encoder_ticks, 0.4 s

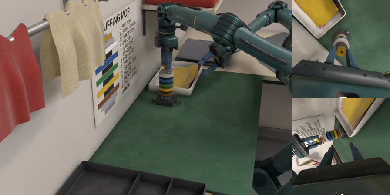R joints 104 69 -115 133 -135 21 -45, 448 -122 113, 59 66 -46, -31 -35 -89, 50. L joints 114 -5 -120 43 130 -89 80, 572 5 165, -1 0 -100, -64 77 0, 30. Torso joints 276. Base. Camera 229 1330 700, 28 -85 -44, -95 -30 -1
3237,2835,734,3562,514,2286,1541,50,3350,1995,681,2535,3525,1039,2960,30,276,0,0,2048

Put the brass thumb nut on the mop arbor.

3237,2835,734,3562,514,2286,1541,50,3348,1996,681,2539,3523,1043,2961,25,276,0,0,2048
